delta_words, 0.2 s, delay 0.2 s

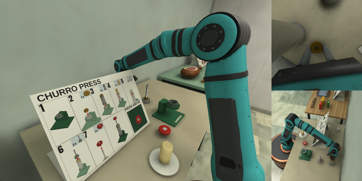R -59 415 799, 8 100 2, 30 0 -96, 41. Base. Camera 435, 2 41 91, 100 -5 0

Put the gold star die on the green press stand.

R left 1 up 14 tipaway 0 close 10
